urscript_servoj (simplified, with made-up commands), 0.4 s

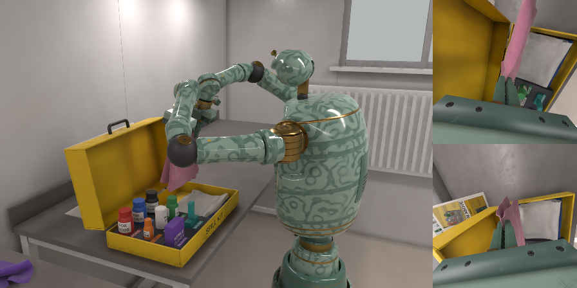R joints 131 1 -103 86 -103 95 -37, 491 60 266, 31 0 -95, -95 -1 -31, 4. L joints 98 47 -62 115 135 -137 27, 491 220 265, 31 0 -95, -95 -3 -31, 4. Torso joints 289. Base. Camera -210 1314 667, 42 -86 -30, -90 -43 -1
right: servoj([2.2911, 0.0150, -1.7895, 1.4955, -1.8038, 1.6513, -0.6504])
right: rq_move(247)
left: servoj([1.7154, 0.8261, -1.0854, 2.0042, 2.3579, -2.3859, 0.4633])
left: rq_move(247)
set_torso([0.289])
set_base([0.000, 0.000, 0.0000])

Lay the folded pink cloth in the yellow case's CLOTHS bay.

right: servoj([2.2802, -0.1002, -1.7842, 1.3659, -1.7976, 1.6604, -0.6668])
right: rq_move(255)
left: servoj([1.6612, 0.9112, -1.0129, 2.0060, 2.3704, -2.4131, 0.3872])
left: rq_move(243)
set_base([0.000, 0.000, 0.0001])
